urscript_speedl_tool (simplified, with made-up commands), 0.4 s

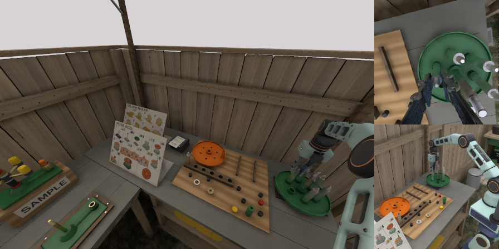R 585 580 404, 1 100 1, 91 0 -41, 20. Base. Camera 727, 0 57 82, 100 0 0

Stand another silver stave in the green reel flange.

speedl(in_tool([0.000, 0.000, 0.000, 0.00, 0.00, 0.00]), a=5)
rq_move(188)
set_base([0.000, 0.000, 0.000])
